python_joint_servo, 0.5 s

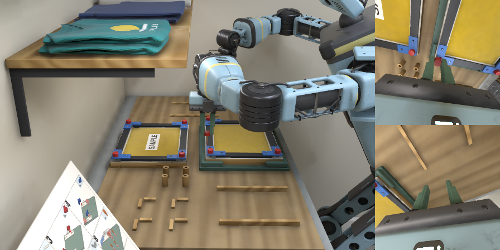R joints 128 42 -104 96 -83 82 -126, 538 -227 118, 0 0 -100, -1 -100 0, 40. L joints 115 43 -84 103 88 -94 -16, 513 211 127, 1 0 -100, -97 -26 -1, 16. Torso joints 394. Base. Camera 233 1384 655, 26 -88 -39, -96 -28 -1
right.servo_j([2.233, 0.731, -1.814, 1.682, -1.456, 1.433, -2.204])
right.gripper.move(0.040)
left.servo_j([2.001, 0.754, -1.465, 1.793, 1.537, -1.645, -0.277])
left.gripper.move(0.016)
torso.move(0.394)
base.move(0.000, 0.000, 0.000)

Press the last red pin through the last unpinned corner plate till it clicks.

right.servo_j([2.235, 0.732, -1.813, 1.683, -1.456, 1.434, -2.204])
left.servo_j([2.003, 0.451, -1.477, 1.917, 1.545, -1.652, 0.150])
left.gripper.move(0.000)
